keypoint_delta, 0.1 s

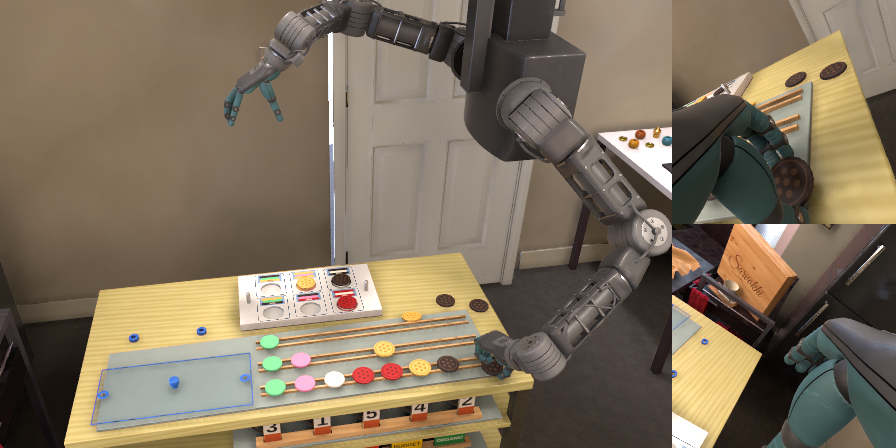R -197 607 1420, 0 100 0, -99 0 -16, 96, tips 15 -12 123, 21 106 124, 4 106 125, -13 107 122. L 357 1073 1069, -4 97 24, 49 23 -84, 47, tips 15 -14 124, 24 -77 126, 7 -77 126, -10 -40 66. Base. Camera 1095, 0 54 84, 100 1 0

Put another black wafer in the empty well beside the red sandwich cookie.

R500500500 L497488501493496514509503487t500495499i500501500m500502499r500500497
